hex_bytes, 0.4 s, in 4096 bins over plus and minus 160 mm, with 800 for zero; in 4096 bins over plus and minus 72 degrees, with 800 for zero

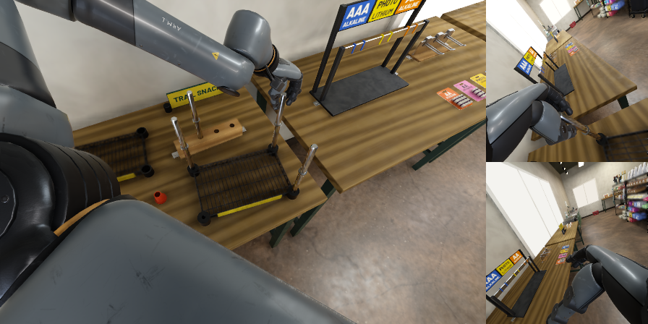R 501 232 134, -26 53 81, 95 0 30, 96, tips 17 -13 122, 29 106 123, 6 107 125, -18 107 121. L 103 406 439, 1 100 2, -82 2 -58, 19, tips 16 -29 124, 25 -65 125, 6 -64 124, -13 -40 67. Base. Camera 643, 0 85 53, 100 0 0

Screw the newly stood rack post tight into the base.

8008008008008008000008008008008008008008008008008008008007F97E57F57FD805347CBD800800800800800800800800800800800800800800800
